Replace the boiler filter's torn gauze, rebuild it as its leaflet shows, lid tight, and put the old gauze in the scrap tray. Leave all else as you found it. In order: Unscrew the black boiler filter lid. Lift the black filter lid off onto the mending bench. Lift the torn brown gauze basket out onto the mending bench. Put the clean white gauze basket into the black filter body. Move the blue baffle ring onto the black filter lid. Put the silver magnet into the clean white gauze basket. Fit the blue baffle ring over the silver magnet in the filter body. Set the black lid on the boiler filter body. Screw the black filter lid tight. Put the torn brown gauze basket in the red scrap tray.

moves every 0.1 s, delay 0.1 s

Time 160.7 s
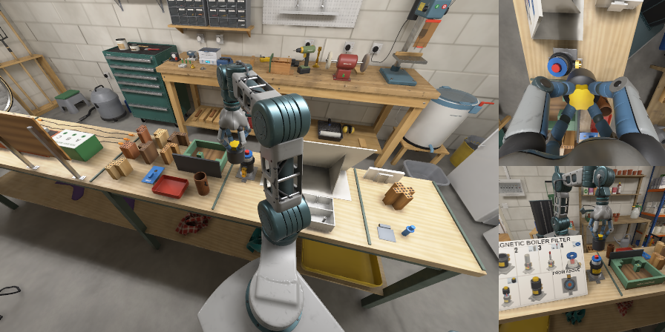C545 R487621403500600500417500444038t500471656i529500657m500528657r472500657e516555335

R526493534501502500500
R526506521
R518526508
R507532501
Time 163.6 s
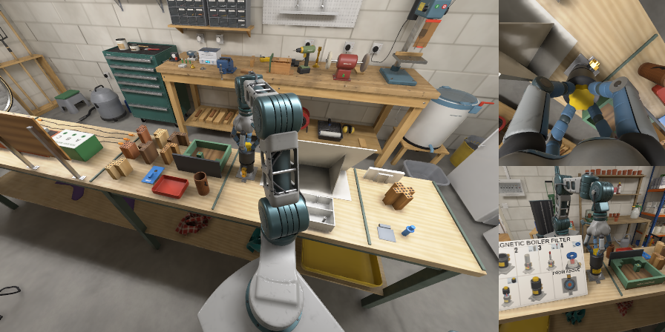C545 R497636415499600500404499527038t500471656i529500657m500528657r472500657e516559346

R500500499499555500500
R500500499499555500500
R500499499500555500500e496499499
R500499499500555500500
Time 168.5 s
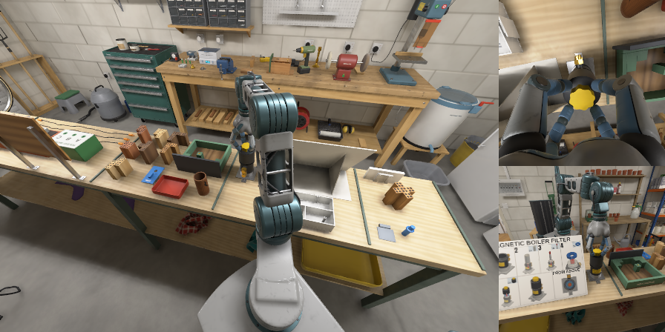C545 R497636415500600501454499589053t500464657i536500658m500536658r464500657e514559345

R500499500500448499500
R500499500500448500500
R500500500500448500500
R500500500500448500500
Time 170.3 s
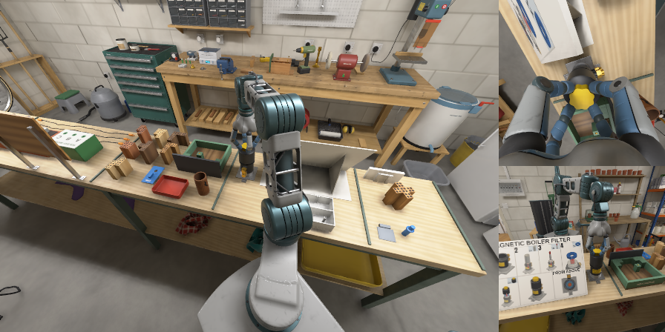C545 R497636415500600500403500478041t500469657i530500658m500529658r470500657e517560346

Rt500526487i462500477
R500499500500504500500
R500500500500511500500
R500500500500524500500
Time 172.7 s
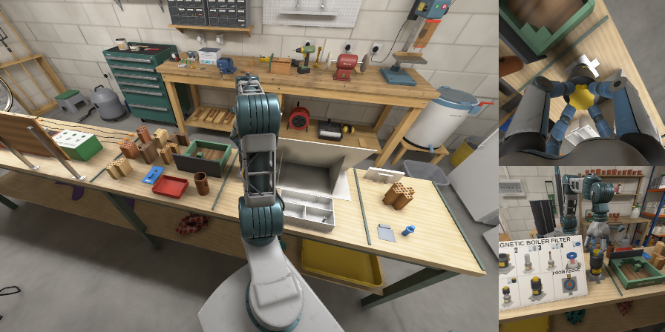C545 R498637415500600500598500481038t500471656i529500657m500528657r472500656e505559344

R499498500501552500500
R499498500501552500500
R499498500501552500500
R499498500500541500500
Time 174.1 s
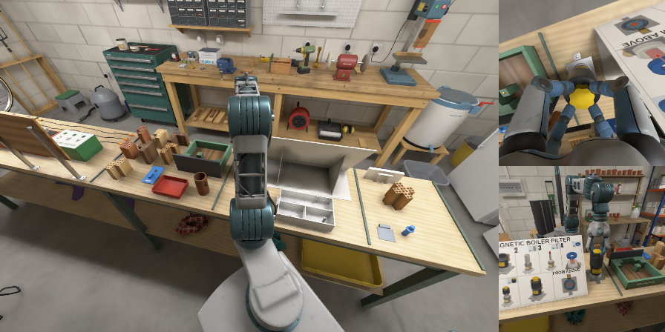C545 R497637415500600500526500403044t500468657i532500658m500531658r469500657e501559344

R500500500500484500500t500499500
R500500500500469500500t500499500i503500500m500504500r498500500
R501500500500456500500
R501500500500449500500r498500501
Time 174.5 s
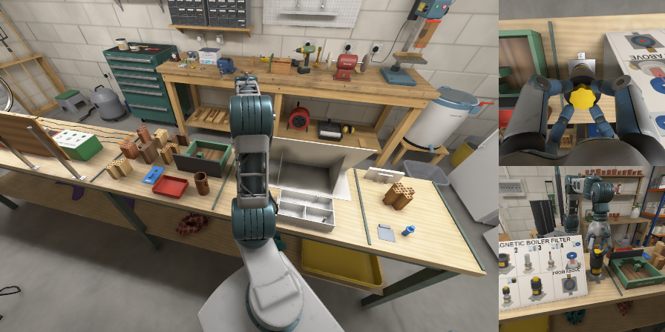C545 R497637415500600500556500417050t500465657i535500658m500534658r465500657e501559344

R501500500500448500500t500499501
R500500500500448500500
R500500500500448500500e511500502
R500500500500448500500
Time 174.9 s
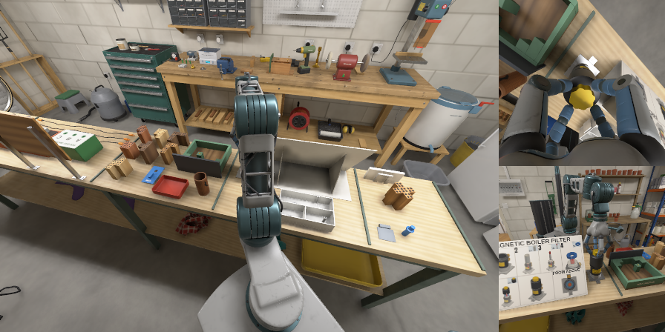C545 R497637415500600500598500478053t500464658i536500658m500536658r464500658e504559344

R500500500500448500500
R499500500500447500500
R499500500500447500500
R501500500499448500500
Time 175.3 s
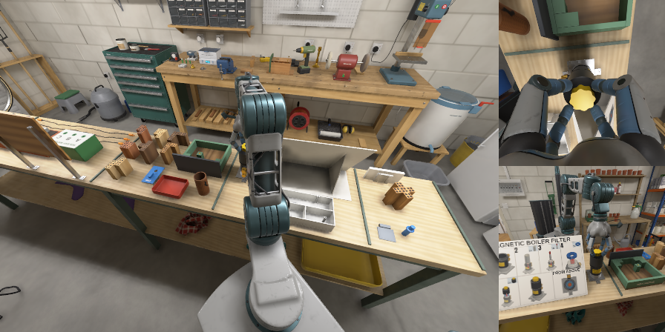C545 R497636415500600501586499552053t500464658i536500658m500536658r464500658e508558344

R501500500499448500500
R500500500500448500500
R500500500500448500500
R500499500500448500500
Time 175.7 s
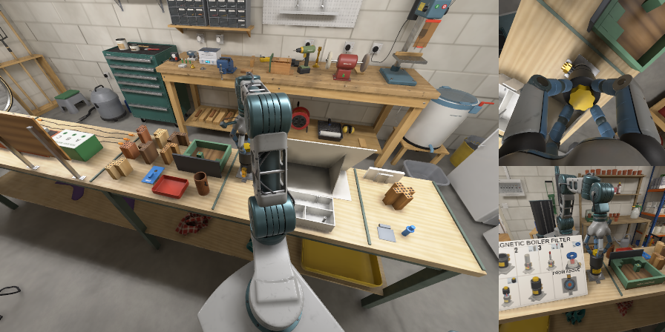C545 R497636415500600500527500596053t500464658i536500658m500536658r464500658e510559345

R500500500500448500500
R500500500500448500500
R500500500500448500500
R500500500500448500500
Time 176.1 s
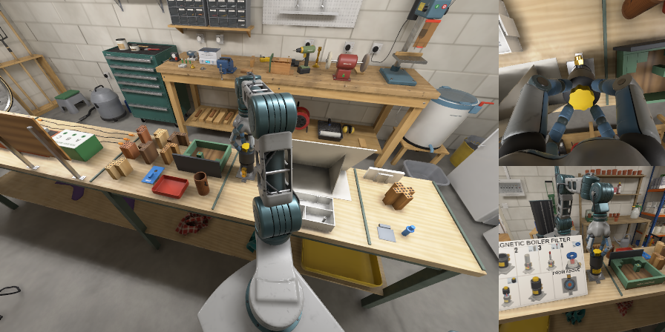C545 R497636415500600501453499588053t500464658i536500658m500536658r464500658e513559345

R500500500500448500500
R500500500500448500500
R500500500500448499500
R500500500500448499500
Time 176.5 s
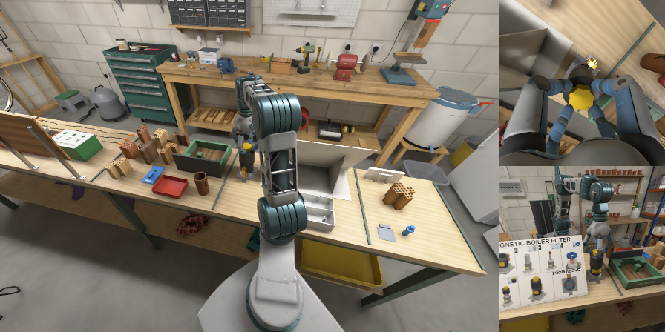C545 R497636415500600500405500531053t500464658i536500658m500536658r464500658e515559346

R500500500500451500500
R500500500500469500500
R500500500500488500500
hold
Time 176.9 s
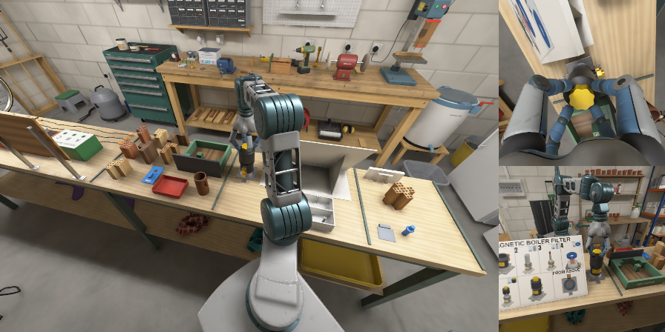C545 R497637415500600500403500476053t500464658i536500658m500536658r464500658e517560346

hold
hold
Rt500506500i495500500m500494500r506500500
hold
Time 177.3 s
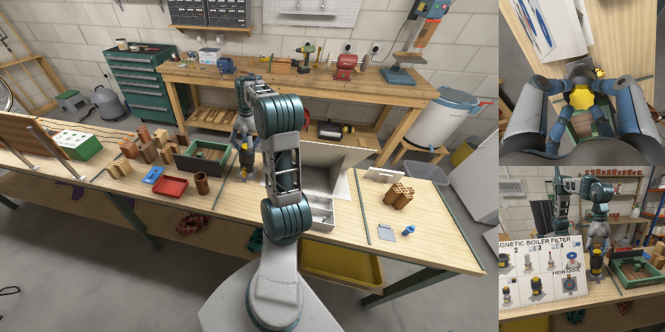C545 R497637415500600500403500476053t500464658i536500658m500536658r464500658e517560346

Rt500506500i495500500m500494500r506500500
Ri495500500m500494500r506500500
Rt500501500i495500500m500494500r506500500
Rt500506497i493500497m500493497r508500497
Rt500517493i478500490m500478489r522500489
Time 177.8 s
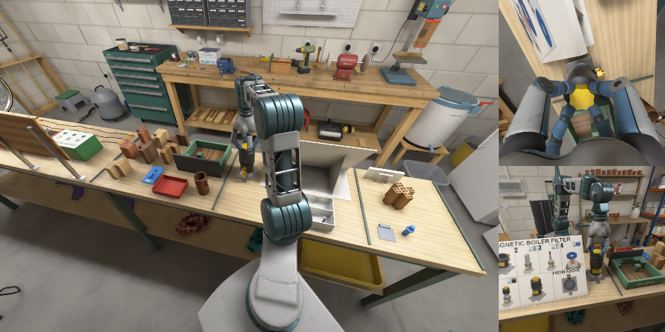C545 R497636415500600500403500476042t500469658i531500658m500530659r470500659e517560346

Rt500526487i465500480m500465479r535500479
R500499499500504500500t500528486i462500477m500461476r539500476
R500500499500511500500t500527486
R500500500500524500500e501500500
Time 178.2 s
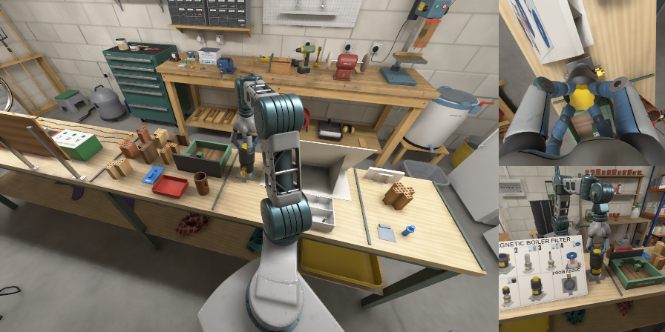C545 R497637415500600500402500480038t500471657i529500657m500528657r472500657e517560346

R500500500500539500500
R500499499500549500500
R500499499500552500500
R500499499500553500500
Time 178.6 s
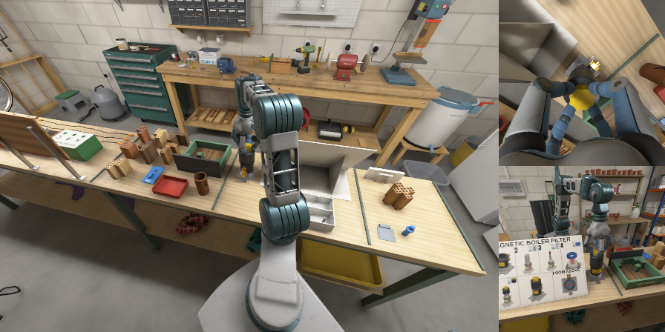C545 R498637415500600500407500537038t500471657i529500657m500528657r472500657e516560346

R499499499500553500500
R499499499500552500500
R499499500500552500500
R499499500500552500500
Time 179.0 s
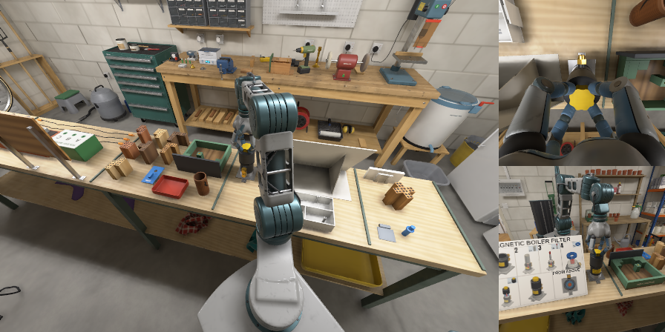C545 R497637415500600500458500591038t500471657i529500657m500528657r472500657e513559345

R499499499500552500500
R499499499500552501500
R499499500500552501500
R499499500500552500500
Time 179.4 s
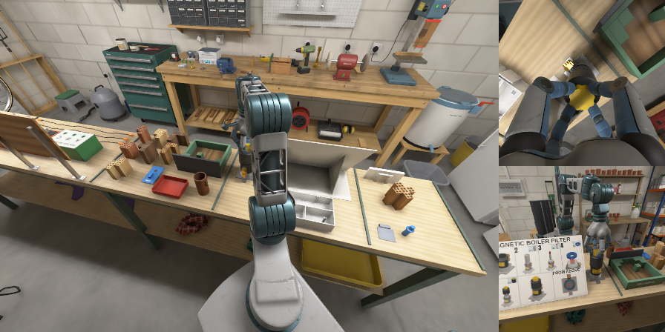C545 R497637415500600500532500595038t500471657i529500657m500528657r472500657e510559345

R499499500500553500500e496500499
R499498500500553500500
R499498500500552500500
R499498500501552500500
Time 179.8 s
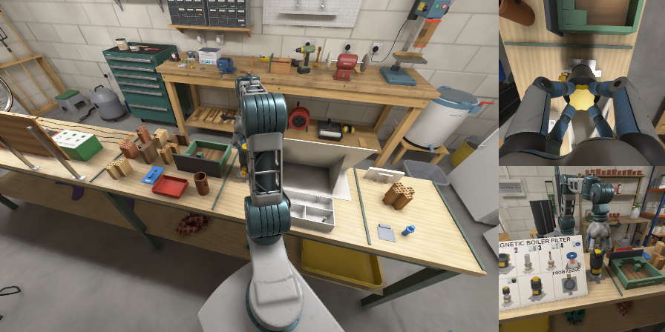C545 R497637415500600500589500546038t500471657i529500657m500528657r472500657e508559345

R499498500501552500500
R499498500500552500500
R499498500500552500500
R499498500501552500500
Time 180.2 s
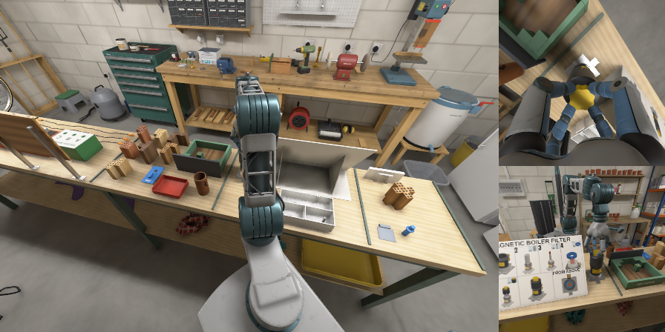C545 R497637415500600500596500473038t500472657i529500657m500528657r472500657e505559344

R499498500501553500500
R500498500500553500500
R500498500500552500500
R499498500501541500500
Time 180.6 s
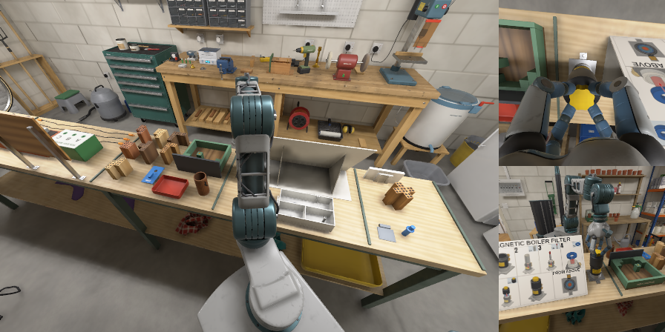C545 R497637415500600500550500414038t500471657i529500657m500528657r472500657e502559344

R499498500501521500500
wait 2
Rt500520491i471500485m500470484r530500484
Rt500507498i489500496m500489496r511500496
R500499500500499500500t500499500i501500500m500501500r499500500
R500499500500497500500t500497500i503500500m500503500r497500500
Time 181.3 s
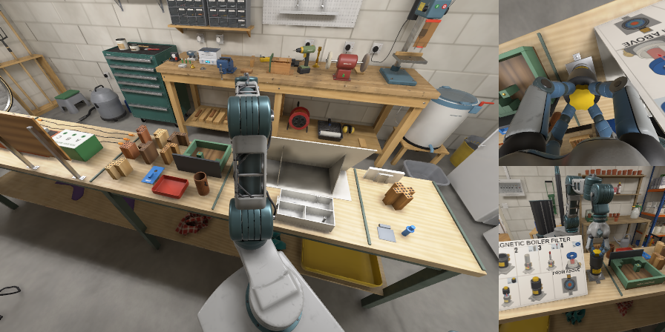C545 R497637415500600500524500403039t500471657i529500657m500529657r471500657e500559344

R500499500500491500500t500495500i505500500m500505500r495500500
R500499500500483500500t500494500i506500500m500506500r493500500
R500500500500469500500i504500500r495500500
R500501500500456500500t500498500e509498501
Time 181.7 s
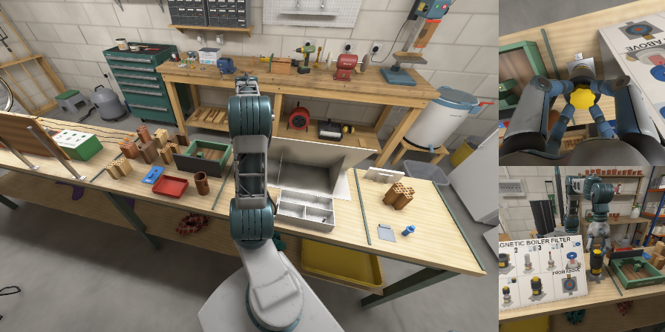C545 R497637415500600500537500407049t500466657i534500657m500534658r466500658e501559344

R500500500500450500500
R502500500500448500500
R501500499500448500500
R500500500500448500500
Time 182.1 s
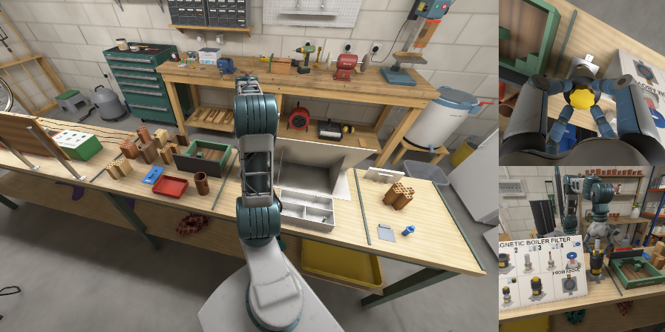C545 R497637415500600500587500451054t500463657i536500657m500537658r464500658e504559344

R500500500500448500500
R499500500500448500500
R499500500500448500500
R500500500500448500500
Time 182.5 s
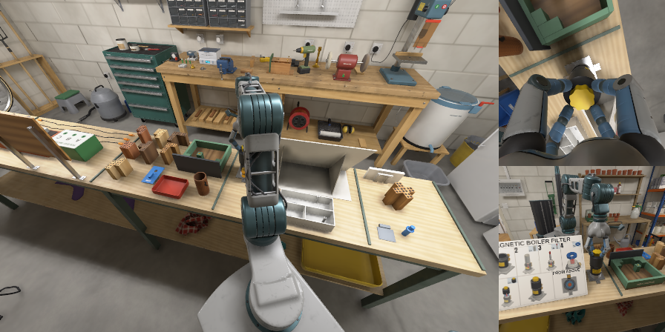C545 R497637415500600500597500525054t500463657i536500657m500537658r464500658e507559344

R501500500500448500500
R500499500500447500500
R500499500500447500500
R500500500500448500500
